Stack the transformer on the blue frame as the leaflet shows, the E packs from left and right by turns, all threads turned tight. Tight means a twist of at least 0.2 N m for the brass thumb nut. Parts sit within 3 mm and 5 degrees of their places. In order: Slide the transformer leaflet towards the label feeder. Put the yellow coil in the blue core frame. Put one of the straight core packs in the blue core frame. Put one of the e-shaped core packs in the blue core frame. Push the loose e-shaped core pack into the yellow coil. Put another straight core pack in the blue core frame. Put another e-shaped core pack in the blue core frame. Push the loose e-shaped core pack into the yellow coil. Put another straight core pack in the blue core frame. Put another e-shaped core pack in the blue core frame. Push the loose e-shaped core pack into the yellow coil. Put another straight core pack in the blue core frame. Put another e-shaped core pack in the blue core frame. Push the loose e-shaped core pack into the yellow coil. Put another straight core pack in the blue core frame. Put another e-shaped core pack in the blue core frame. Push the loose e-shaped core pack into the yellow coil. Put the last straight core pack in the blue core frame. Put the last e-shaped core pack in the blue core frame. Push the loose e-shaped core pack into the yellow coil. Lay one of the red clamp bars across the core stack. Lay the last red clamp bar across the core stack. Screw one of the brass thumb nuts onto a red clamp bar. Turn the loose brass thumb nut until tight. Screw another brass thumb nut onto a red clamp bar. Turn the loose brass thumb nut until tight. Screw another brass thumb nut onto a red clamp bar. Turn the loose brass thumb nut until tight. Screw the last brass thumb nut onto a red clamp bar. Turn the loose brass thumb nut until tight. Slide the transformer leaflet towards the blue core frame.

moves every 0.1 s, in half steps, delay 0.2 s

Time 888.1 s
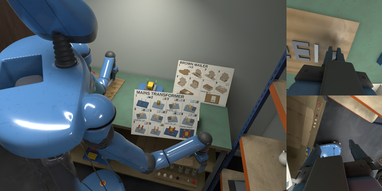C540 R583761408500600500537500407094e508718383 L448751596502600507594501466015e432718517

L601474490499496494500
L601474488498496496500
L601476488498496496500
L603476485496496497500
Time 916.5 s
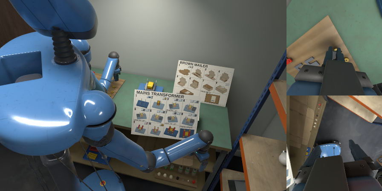C540 R583758408500600500537500407094e508715383 L456747590503599512540509409015e433717512

L591480467513578505500
L591480467509576505500
L590480465505576507500
L588480465505576509500
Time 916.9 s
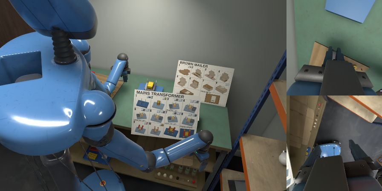C540 R583758408500600500537500407094e508715383 L476743582507598517481519404015e440719507

L588480465507576509500
L588480465507574509500
L588480465507574509500
L588480465507576509500
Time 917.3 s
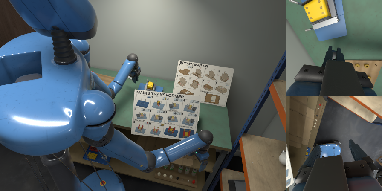C540 R583758408500600500537500407094e508715383 L496739574510598517430519431015e448717506

L588480465507576507500
L590480465509576507500
L586482465509572509500
L569496469505560511500
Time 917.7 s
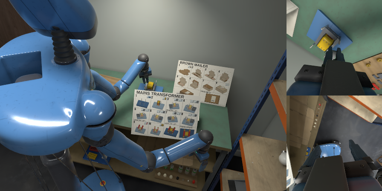C540 R583758408500600500537500407094e508715383 L513735567512598515404516475015e457713506

L548510478499544512500
L525516487497524510500
L507516495495508509500
L498514498493502511500
